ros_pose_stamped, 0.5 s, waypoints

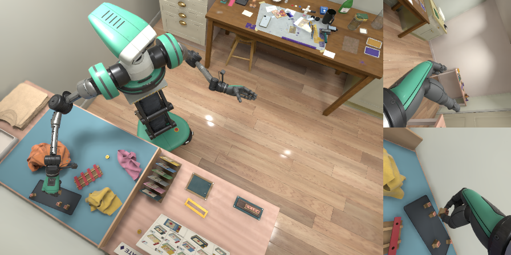R 337 -726 153, -1 -36 -93, 88 -44 16, 4, tips 15 33 124, 16 60 125, 6 45 63, -10 43 56, -22 42 51. L 483 451 330, 98 -2 18, -6 -96 27, 96, tips 15 12 123, 21 -106 124, 4 -106 125, -13 -107 122, -28 -104 102. Base. Camera 872 -165 1390, -35 21 -91, 53 85 -1
right_pose: {position: {x: 0.3373, y: -0.7264, z: 0.1528}, orientation: {x: 0.843, y: 0.505, z: -0.099, w: 0.155}}
right_gripper: {position: 0.0043}
right_thumb: {thumb_x: 0.0155, thumb_y: 0.0332, thumb_z: 0.1237}
right_index: {index_x: 0.0156, index_y: 0.0599, index_z: 0.1252}
right_middle: {middle_x: 0.0061, middle_y: 0.0450, middle_z: 0.0629}
right_ring: {ring_x: -0.0102, ring_y: 0.0432, ring_z: 0.0558}
right_little: {little_x: -0.0220, little_y: 0.0421, little_z: 0.0506}
left_pose: {position: {x: 0.4826, y: 0.4515, z: 0.3297}, orientation: {x: 0.635, y: 0.082, z: 0.760, w: 0.112}}
left_gripper: {position: 0.0960}
left_thumb: {thumb_x: 0.0150, thumb_y: 0.0120, thumb_z: 0.1231}
left_index: {index_x: 0.0211, index_y: -0.1057, index_z: 0.1242}
left_middle: {middle_x: 0.0040, middle_y: -0.1062, middle_z: 0.1253}
left_ring: {ring_x: -0.0126, ring_y: -0.1069, ring_z: 0.1215}
left_little: {little_x: -0.0281, little_y: -0.1044, little_z: 0.1022}
base: {forward: 0.0000, left: 0.0000, turn_left: 0.000}

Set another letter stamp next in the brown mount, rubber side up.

right_pose: {position: {x: 0.3822, y: -0.6333, z: 0.2373}, orientation: {x: 0.654, y: 0.735, z: -0.058, w: 0.171}}
right_gripper: {position: 0.0000}
right_thumb: {thumb_x: 0.0172, thumb_y: 0.0487, thumb_z: 0.1182}
right_index: {index_x: 0.0178, index_y: 0.0446, index_z: 0.1198}
right_middle: {middle_x: 0.0061, middle_y: 0.0444, middle_z: 0.0632}
right_ring: {ring_x: -0.0105, ring_y: 0.0426, ring_z: 0.0561}
right_little: {little_x: -0.0212, little_y: 0.0413, little_z: 0.0512}
left_pose: {position: {x: 0.4827, y: 0.4514, z: 0.3293}, orientation: {x: 0.635, y: 0.083, z: 0.760, w: 0.112}}
